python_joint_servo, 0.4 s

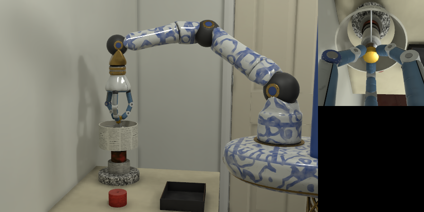R joints 26 54 61 73 -47 78 -130, 613 54 235, 0 0 -100, -95 30 0, 21, tips 0 -17 146, 15 9 146, -17 10 146. Torso joints 566. Base. Camera -10 1356 489, 33 -93 -15, -94 -34 0
arm.servo_j([0.459, 0.947, 1.067, 1.278, -0.814, 1.365, -2.264])
arm.gripper.move(0.021)
arm.move_thumb(0.000, -0.017, 0.146)
arm.move_index(0.015, 0.009, 0.146)
arm.move_middle(-0.017, 0.010, 0.146)
torso.move(0.566)
base.move(0.000, 0.000, 0.000)

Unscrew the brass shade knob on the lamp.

arm.servo_j([0.476, 0.972, 1.110, 1.281, -0.855, 1.379, -2.373])
arm.gripper.move(0.025)
arm.move_thumb(0.000, -0.020, 0.146)
arm.move_index(0.018, 0.010, 0.146)
arm.move_middle(-0.019, 0.012, 0.147)
